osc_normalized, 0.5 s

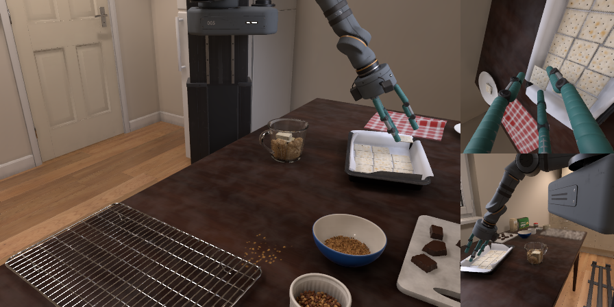R 418 527 829, 19 52 -83, 68 -68 -27, 57. Base. Camera 1437 -17 1216, -91 4 -40, 4 100 0

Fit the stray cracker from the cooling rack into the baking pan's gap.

[-0.040, 0.010, -0.266, 0.010, 0.002, -0.014, 0.17, 0.000, 0.000, 0.000]
